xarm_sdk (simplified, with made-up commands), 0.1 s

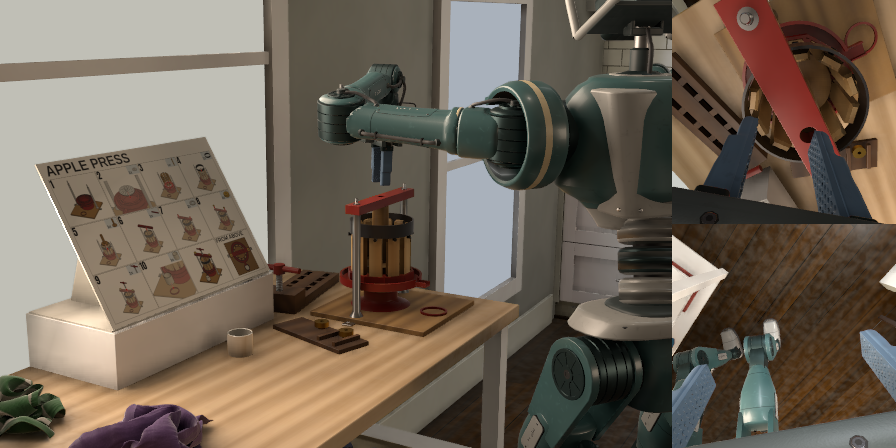R 370 -295 275, 1 1 -100, 0 -100 -1, 110. L 498 283 279, -1 3 -100, -100 1 1, 39. Base. Camera -1296 1006 601, 92 -32 -21, -33 -94 0
right.set_servo_cartesian([370.4, -294.9, 275.1, -179.6, -0.3, 0.0])
right.set_gripper_position(850)
left.set_servo_cartesian([498.0, 282.8, 279.0, 179.5, 1.9, -90.8])
left.set_gripper_position(305)
base.move(0.0, 0.0, 0.0)

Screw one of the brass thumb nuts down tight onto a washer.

right.set_servo_cartesian([370.4, -294.8, 275.4, -179.6, -0.3, 0.0])
left.set_servo_cartesian([477.3, 311.3, 279.0, 179.5, 1.9, -72.3])
left.set_gripper_position(324)
base.move(0.2, -0.2, 0.0)
